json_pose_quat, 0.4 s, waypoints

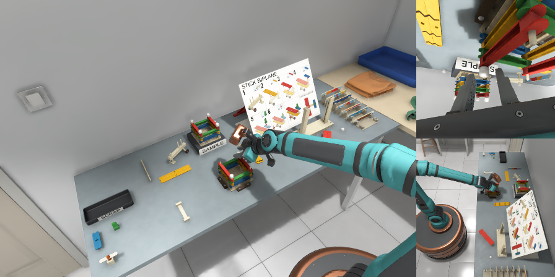R 661 -124 97, 74 -2 -68, -18 96 -22, 32. Base. Camera 214 519 902, 51 -53 -67, -77 -63 -9
{"arm": {"position": [0.661, -0.124, 0.097], "rotation": [0.398, -0.126, 0.907, -0.065], "gripper": 0.032}, "base": [0.000, 0.000, 0.000]}

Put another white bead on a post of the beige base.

{"arm": {"position": [0.659, -0.128, 0.124], "rotation": [0.403, -0.123, 0.905, -0.061]}}
